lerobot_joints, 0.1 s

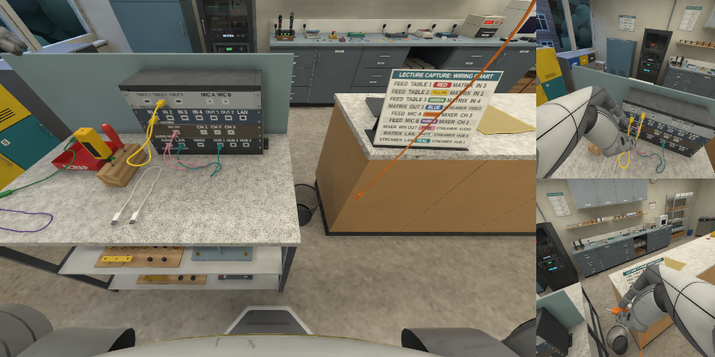R joints 150 103 -102 108 -84 81 -86, 492 -331 1423, 47 48 -74, 71 -71 0, 2, tips 16 35 134, 19 57 136, 7 49 67, -11 47 60. L joints 112 118 -80 107 -75 66 -114, 491 423 1342, 37 -53 -76, -82 -57 0, 12, tips 15 -31 134, 16 -70 135, 7 -47 80, -11 -44 71. Torso joints 713. Base. Head 0 48. Camera 132 1 1410, 67 0 -74, 0 -100 0
{"right_j1.pos": 150.1, "right_j2.pos": 102.8, "right_j3.pos": -101.8, "right_j4.pos": 108.0, "right_j5.pos": -84.3, "right_j6.pos": 81.4, "right_j7.pos": -86.2, "right_grip.pos": 2, "right_thumb_x.pos": 16.0, "right_thumb_y.pos": 35.2, "right_thumb_z.pos": 134.4, "right_index_x.pos": 19.4, "right_index_y.pos": 57.5, "right_index_z.pos": 135.6, "right_middle_x.pos": 7.3, "right_middle_y.pos": 49.3, "right_middle_z.pos": 67.1, "right_ring_x.pos": -11.0, "right_ring_y.pos": 46.7, "right_ring_z.pos": 59.7, "left_j1.pos": 111.6, "left_j2.pos": 118.0, "left_j3.pos": -79.6, "left_j4.pos": 107.1, "left_j5.pos": -74.8, "left_j6.pos": 66.1, "left_j7.pos": -114.2, "left_grip.pos": 11, "left_thumb_x.pos": 15.3, "left_thumb_y.pos": -30.8, "left_thumb_z.pos": 134.0, "left_index_x.pos": 16.5, "left_index_y.pos": -70.3, "left_index_z.pos": 135.5, "left_middle_x.pos": 7.2, "left_middle_y.pos": -47.0, "left_middle_z.pos": 79.7, "left_ring_x.pos": -10.9, "left_ring_y.pos": -43.8, "left_ring_z.pos": 71.3, "t1.pos": 713.3, "forward.pos": 0.0, "left.pos": 0.0, "turn_left.pos": 0.0, "pan.pos": 0.1, "tilt.pos": 47.9}

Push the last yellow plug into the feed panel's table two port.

{"right_j1.pos": 150.1, "right_j2.pos": 102.8, "right_j3.pos": -101.8, "right_j4.pos": 108.0, "right_j5.pos": -84.3, "right_j6.pos": 81.4, "right_j7.pos": -86.3, "right_grip.pos": 0, "right_thumb_x.pos": 23.0, "right_thumb_y.pos": 51.1, "right_thumb_z.pos": 129.5, "right_index_x.pos": 20.7, "right_index_y.pos": 41.3, "right_index_z.pos": 129.5, "right_middle_x.pos": 7.3, "right_middle_y.pos": 49.4, "right_middle_z.pos": 67.0, "right_ring_x.pos": -11.0, "right_ring_y.pos": 47.4, "right_ring_z.pos": 59.7, "left_j1.pos": 111.6, "left_j2.pos": 118.1, "left_j3.pos": -79.6, "left_j4.pos": 107.1, "left_j5.pos": -74.8, "left_j6.pos": 66.1, "left_j7.pos": -114.2, "left_grip.pos": 12, "left_thumb_x.pos": 14.9, "left_thumb_y.pos": -30.0, "left_thumb_z.pos": 134.4, "left_index_x.pos": 16.4, "left_index_y.pos": -70.1, "left_index_z.pos": 135.4, "left_middle_x.pos": 7.1, "left_middle_y.pos": -47.3, "left_middle_z.pos": 79.5, "left_ring_x.pos": -10.9, "left_ring_y.pos": -43.8, "left_ring_z.pos": 71.4, "t1.pos": 713.3, "forward.pos": 0.0, "left.pos": 0.0, "turn_left.pos": 0.0, "pan.pos": 0.1, "tilt.pos": 47.7}
